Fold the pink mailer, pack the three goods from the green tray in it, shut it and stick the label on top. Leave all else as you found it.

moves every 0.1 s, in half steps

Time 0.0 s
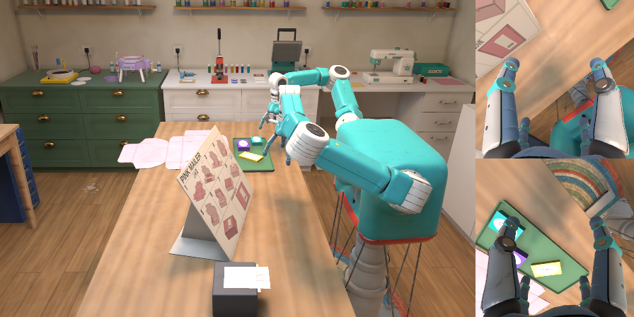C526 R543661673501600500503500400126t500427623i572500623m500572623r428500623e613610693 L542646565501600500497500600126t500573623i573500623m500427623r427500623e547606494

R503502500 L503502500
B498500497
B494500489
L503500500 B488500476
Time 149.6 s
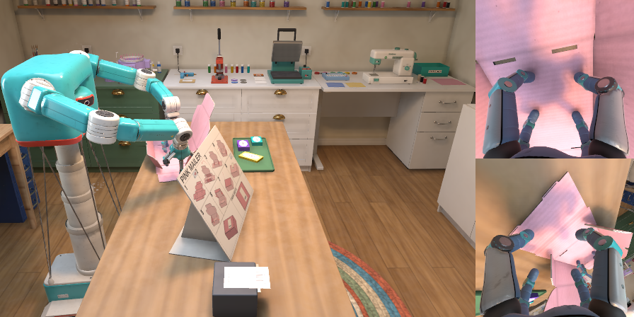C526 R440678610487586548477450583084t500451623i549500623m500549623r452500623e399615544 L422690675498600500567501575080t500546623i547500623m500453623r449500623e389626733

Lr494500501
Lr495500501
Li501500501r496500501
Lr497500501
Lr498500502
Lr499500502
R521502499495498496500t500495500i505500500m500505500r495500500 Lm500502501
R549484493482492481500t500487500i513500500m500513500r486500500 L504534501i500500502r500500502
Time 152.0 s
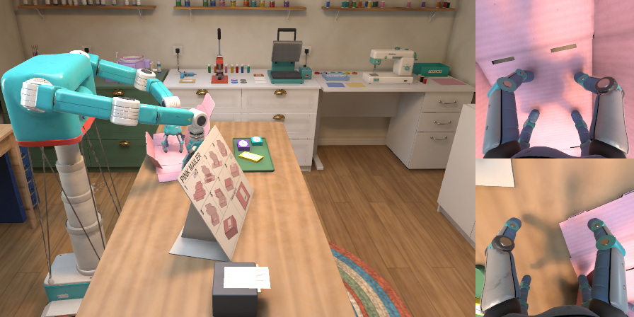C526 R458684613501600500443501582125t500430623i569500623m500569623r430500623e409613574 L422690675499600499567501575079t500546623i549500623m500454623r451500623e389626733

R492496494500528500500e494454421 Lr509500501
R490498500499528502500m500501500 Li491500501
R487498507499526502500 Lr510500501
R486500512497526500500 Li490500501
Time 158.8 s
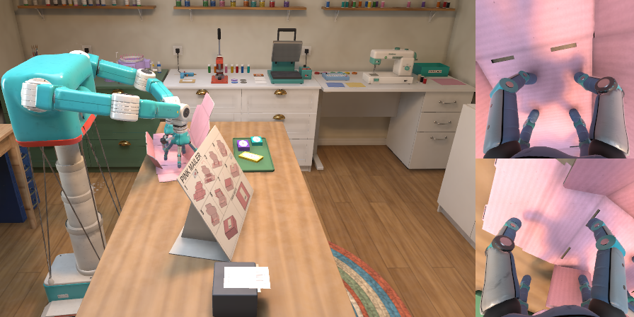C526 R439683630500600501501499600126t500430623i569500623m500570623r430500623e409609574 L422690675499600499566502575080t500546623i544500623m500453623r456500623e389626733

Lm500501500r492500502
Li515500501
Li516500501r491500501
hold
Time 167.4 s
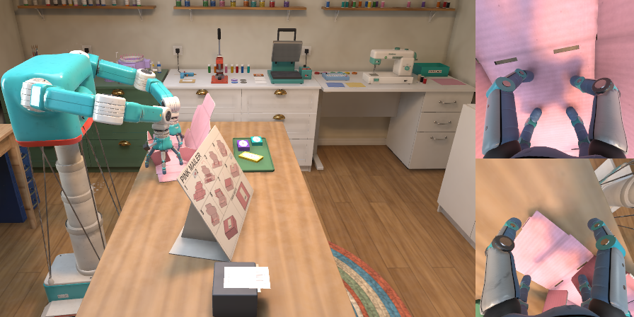C526 R424680612500600500480500598125t500430623i569500623m500569624r430500623e404603551 L421690675498600500566501575066t500539622i549500623m500460622r464500621e389626733

R520502536499476502500m500502499
R516504538499478502500
R510508539500478500500e504482508
R506510538502478501500e504482511
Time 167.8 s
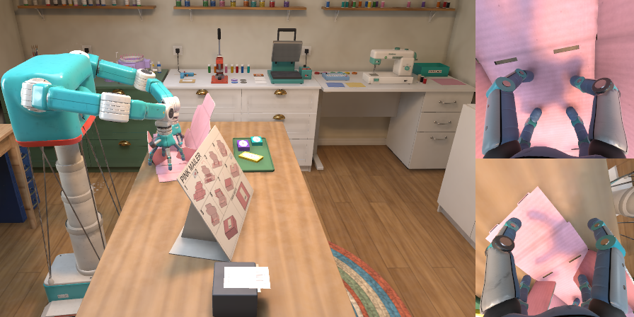C526 R425680619500600500465500594125t500430623i569500623m500568623r430500623e406604558 L421690675498600500566501575066t500539622i549500623m500460622r464500621e389626733

R500512536500480503500m500503499
R497514533500482500500
R495514522
R497512513m500503499
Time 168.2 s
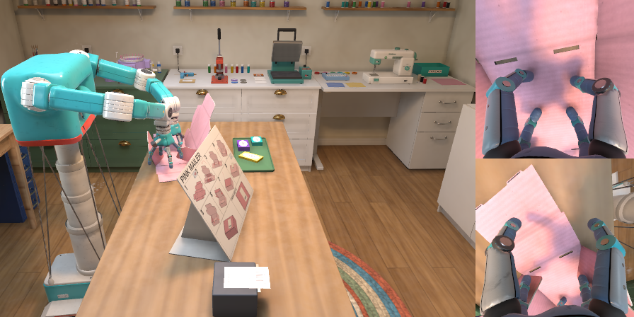C526 R423682625500600501454499589126t500430623i569500623m500569623r430500623e407605562 L421690675498600500566501575066t500539622i549500623m500460622r464500621e389626733

R498512509
R498512509
R498510509
R498510509499498502500
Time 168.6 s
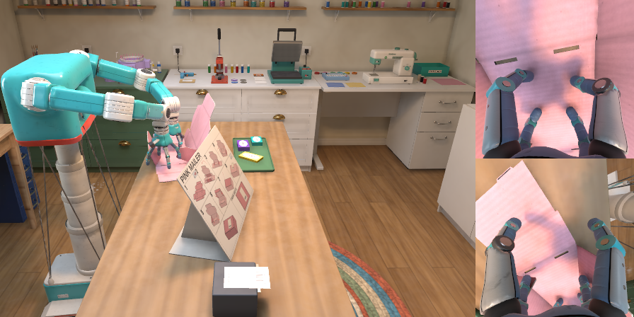C526 R421683626500600501454499589126t500430623i569500623m500570623r430500623e408605563 L421690675498600500566501575066t500539622i549500623m500460622r464500621e389626733

R501510506
hold
hold
Rm500501500
hold
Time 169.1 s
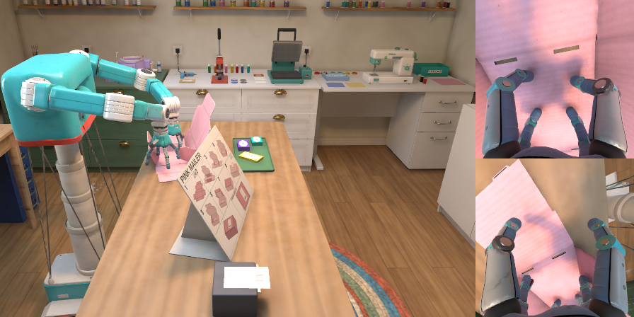C526 R420683627500600501453500588126t500430623i569500623m500571623r430500623e408606563 L421690675498600500566501575066t500539622i549500623m500460622r464500621e389626733

Rm500500499
Rm500499500
hold
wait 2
R510506503
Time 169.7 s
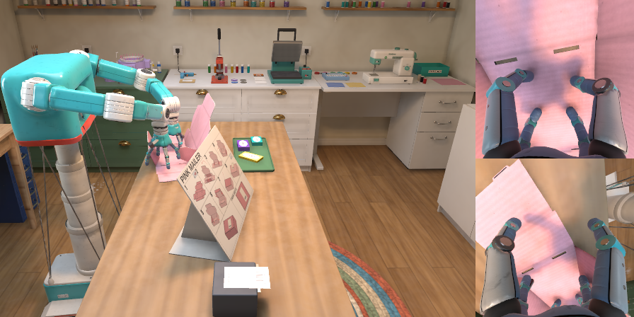C526 R420683627500600501453499588126t500430623i569500623m500570623r430500623e408606563 L421690675498600500566501575066t500539622i549500623m500460622r464500621e389626733

hold
hold
hold
hold
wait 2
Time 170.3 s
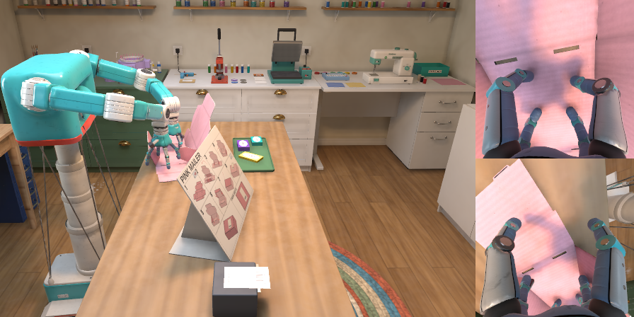C526 R420683627500600501453499588126t500430623i569500623m500570623r430500623e408606563 L421690675498600500566501575066t500539622i549500623m500460622r464500621e389626733

Rm500499501
hold
hold
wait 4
Rm500501499
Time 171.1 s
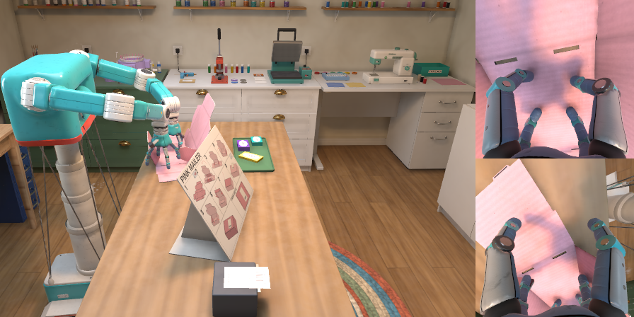C526 R420683627500600501453499588125t500430623i569500623m500569624r430500623e408606563 L421690675498600500566501575066t500539622i549500623m500460622r464500621e389626733

hold
hold
hold
hold
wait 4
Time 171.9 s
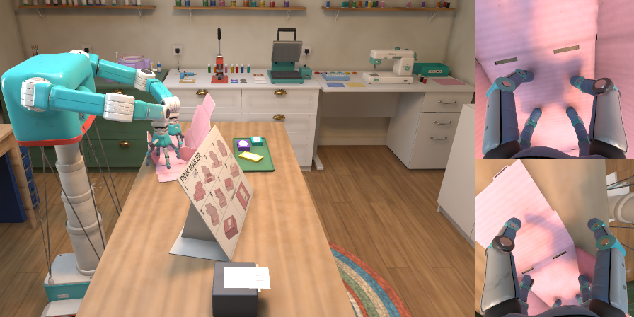C526 R420683627500600500453500588125t500430623i569500623m500569623r430500623e408606563 L421690675498600500566501575066t500539622i549500623m500460622r464500621e389626733

hold
hold
Rm500502500
hold
hold
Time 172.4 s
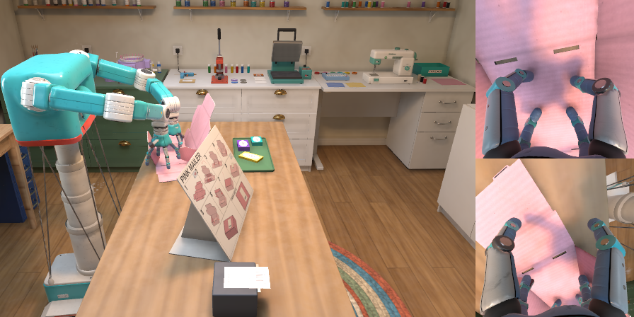C526 R420683627500600500453500588126t500430623i569500623m500570623r430500623e408606563 L421690675498600500566501575066t500539622i549500623m500460622r464500621e389626733

hold
hold
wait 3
Rm500500499
hold
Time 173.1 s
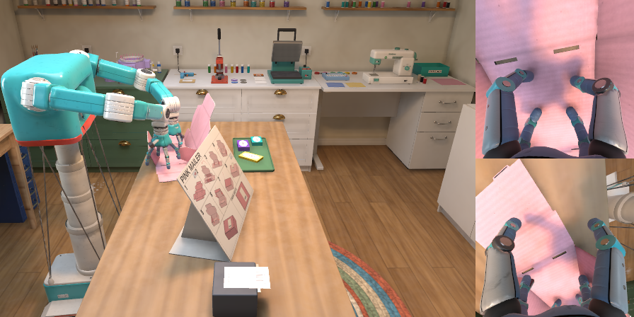C526 R420683627500600501453500588126t500430623i569500623m500570623r430500623e408606563 L421690675498600500566501575066t500539622i549500623m500460622r464500621e389626733

hold
hold
hold
hold
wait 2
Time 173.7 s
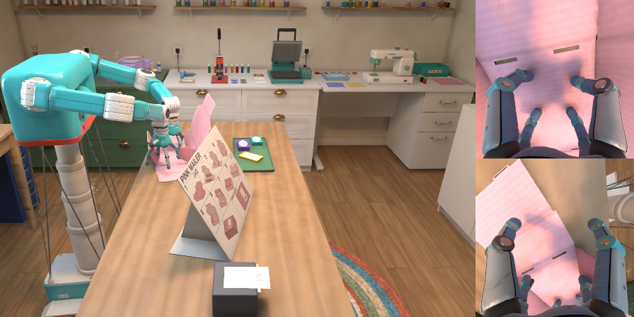C526 R420683627500600501453500588126t500430623i569500623m500569623r430500623e408606563 L421690675498600500566501575066t500539622i549500623m500460622r464500621e389626733

Rm500501500
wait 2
R525498491500504500500
R540492478500508500500
R537492466499516502500m500500501
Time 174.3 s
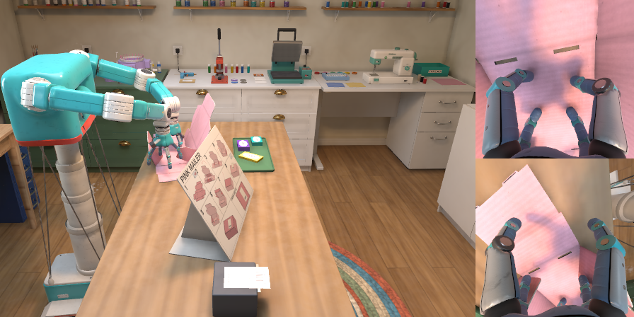C526 R423682624500600501456499590126t500430623i569500623m500570623r430500623e407605562 L421690675498600500566501575066t500539622i549500623m500460622r464500621e389626733

R525496459499524502500
R516500454499528502500m500499500
R509504453499528502500m500499500
R503506454500526500500
